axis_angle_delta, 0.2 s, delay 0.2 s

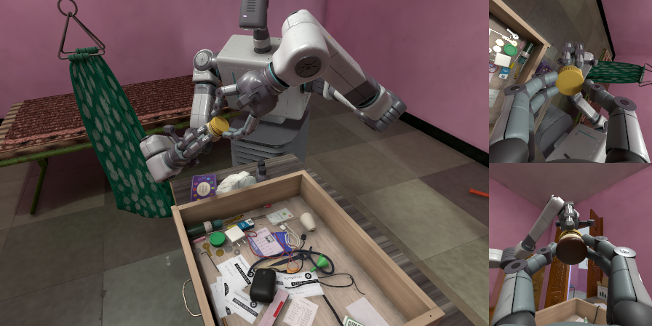R 700 88 339, -1 74 67, 98 -11 14, 33, tips 0 -26 145, 12 23 146, -12 26 146. L 699 122 369, 5 -72 -69, -16 -69 71, 35, tips 0 26 145, 12 -26 147, -12 -25 147. Camera 1211 411 673, -74 -34 -58, -41 91 -3

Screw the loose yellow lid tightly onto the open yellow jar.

right position: 0.0 0.0 0.0; rotation: 0.66 -0.58 0.48 0.1; gripper: 1.9; thumb: 0.0 3.4 -1.7; index: 0.0 -2.6 -1.0; middle: 0.0 -3.1 -1.3
left position: 0.0 -0.5 -0.5; rotation: -0.56 -0.60 0.57 0.1; gripper: 2.0; thumb: 0.0 -3.2 -1.4; index: 0.0 2.7 -1.1; middle: 0.0 2.6 -0.9
